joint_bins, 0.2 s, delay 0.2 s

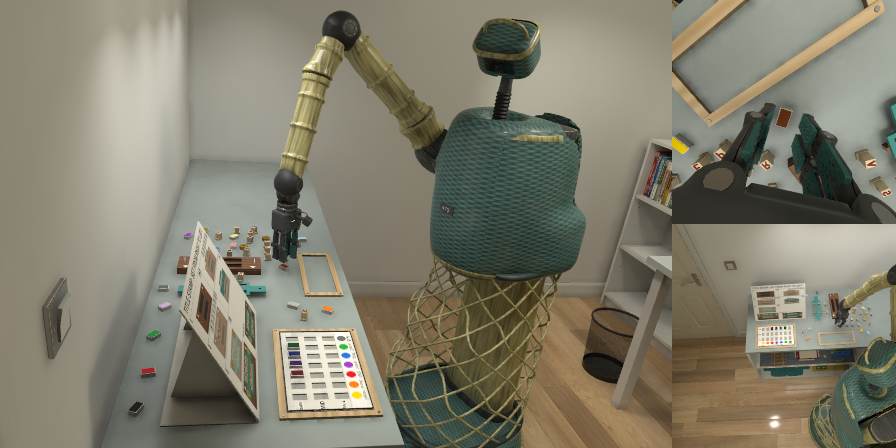R joints 139 12 7 121 -36 -23 101, 625 -233 56, 0 1 -100, 94 33 0, 34. Torso joints 611. Base. Camera 1332 1163 799, -50 -78 -37, -86 50 9

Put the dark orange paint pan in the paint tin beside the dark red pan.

124 126 127 128 128 133 128 59 128 128 128 128
